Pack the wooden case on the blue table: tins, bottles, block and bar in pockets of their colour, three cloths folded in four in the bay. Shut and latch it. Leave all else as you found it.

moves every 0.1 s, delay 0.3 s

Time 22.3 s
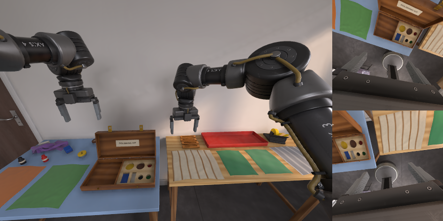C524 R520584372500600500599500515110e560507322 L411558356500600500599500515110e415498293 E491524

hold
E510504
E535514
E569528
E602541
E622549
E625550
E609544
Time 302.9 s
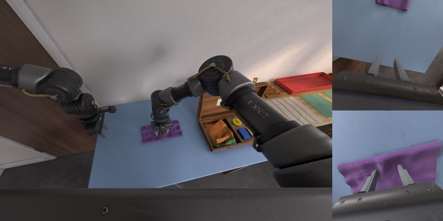C552 R491663333500600500403500477055e539556331 L422629317500600500521500402036e370530306 E500552

hold
R501504500500500500494
hold
R501504500499501500494
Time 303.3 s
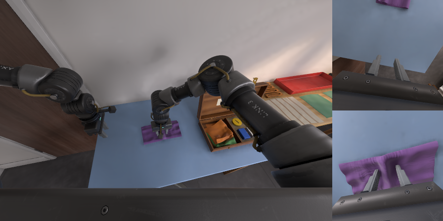C552 R491663333500600500403500477045e539556331 L422629317500600500521500402036e370530306 E500552

hold
R501504500500500500494
hold
R500504500500500500494
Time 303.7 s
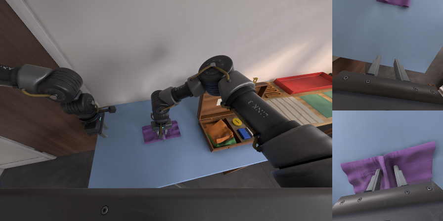C552 R491663333500600500403500477035e539556331 L422629317500600500521500402036e370530306 E500552

hold
R500504499499500500494
hold
R501504499500500500493
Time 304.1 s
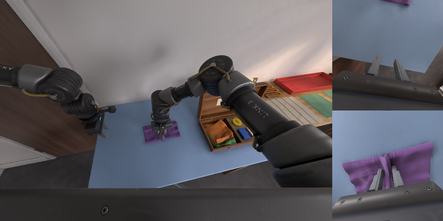C552 R491663333500600500403500477025e539556331 L422629317500600500521500402036e370530306 E500552

hold
R501504500500500500495
hold
R500504500499500500496
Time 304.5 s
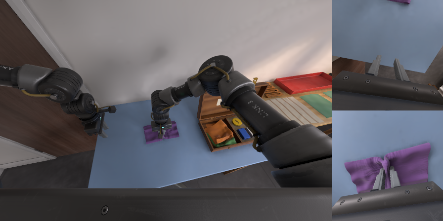C552 R490663333500600500403500477014e539556331 L422629317500600500521500402036e370530306 E500552

hold
R500504499500500500497
hold
hold
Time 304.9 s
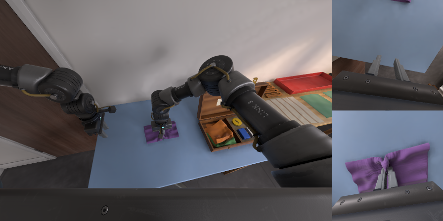C552 R491663333500600500403500477006e539556331 L422629317500600500521500402036e370530306 E500552

hold
R500504499499500500497
R500503499
R500501499
R500497500
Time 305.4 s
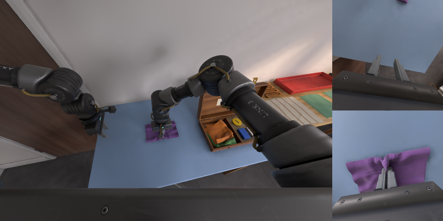C552 R491663333500600501403500477003e539556331 L422629317500600500521500402036e370530306 E500552

R501490500
R501484500
R501479499
R501478499
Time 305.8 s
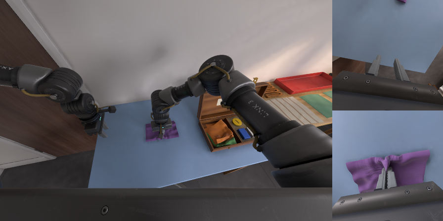C552 R491663333500600500403500477003e540556331 L422629317500600500521500402036e370530305 E500552

R501477499500501500500
R501477500
R501476500500503500500
R503474500500504500500e505478499
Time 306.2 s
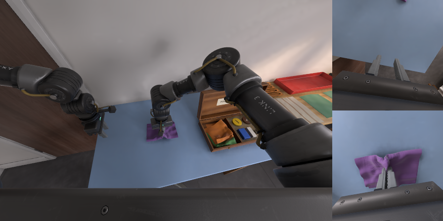C552 R491654333500600500403500477003e542549331 L422629317500600500521500402036e370530306 E500552

R503472499500505500500
R503472499500505500500
R503473499500505500500
R503474499500505500500
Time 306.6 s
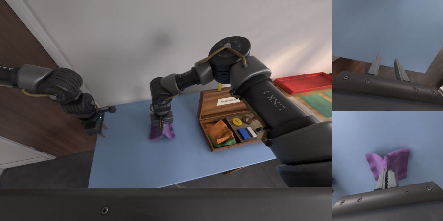C552 R492644333500600500402500482003e544541331 L422629317500600500521500402036e370530305 E500552

R504477499499506500500
R503481499499506500500
R504486499500507500500
R504490499500509500500
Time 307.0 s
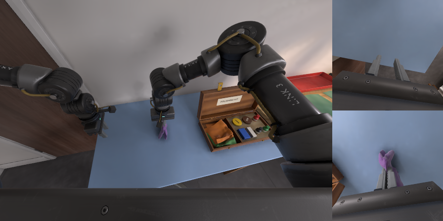C552 R493634332500600500401500489003e547534330 L422629317500600500521500402036e370529305 E500552

R504494499500513500500
R504496498500517500500
R504497498500520500500
R505497498500520500500
